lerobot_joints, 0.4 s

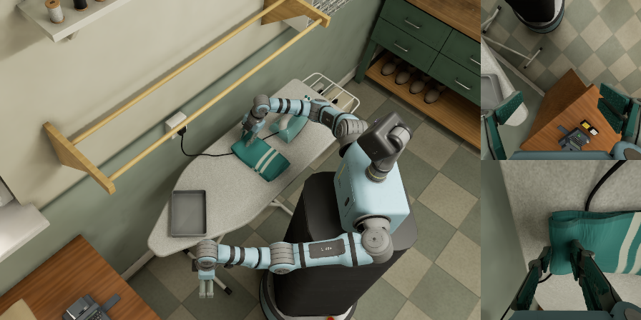R joints 8 53 95 55 -90 -42, 377 -442 932, 20 4 -98, -71 69 -12, 34. L joints 66 0 45 0 -110 0, 552 212 1026, 0 0 -100, 0 100 0, 120. Torso joints 428. Camera 568 733 2571, -8 -54 -84, -100 4 7
{"right_j1.pos": 8.3, "right_j2.pos": 53.2, "right_j3.pos": 95.5, "right_j4.pos": 55.3, "right_j5.pos": -89.9, "right_j6.pos": -41.8, "right_grip.pos": 29, "left_j1.pos": 65.5, "left_j2.pos": 0.0, "left_j3.pos": 44.6, "left_j4.pos": 0.0, "left_j5.pos": -110.1, "left_j6.pos": 0.0, "left_grip.pos": 100, "t1.pos": 428.0}

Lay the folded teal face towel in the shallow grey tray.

{"right_j1.pos": 23.7, "right_j2.pos": 47.2, "right_j3.pos": 74.2, "right_j4.pos": 55.0, "right_j5.pos": -101.4, "right_j6.pos": -54.3, "right_grip.pos": 75, "left_j1.pos": 65.6, "left_j2.pos": 0.0, "left_j3.pos": 44.4, "left_j4.pos": 0.0, "left_j5.pos": -110.0, "left_j6.pos": 0.0, "left_grip.pos": 100, "t1.pos": 428.0}
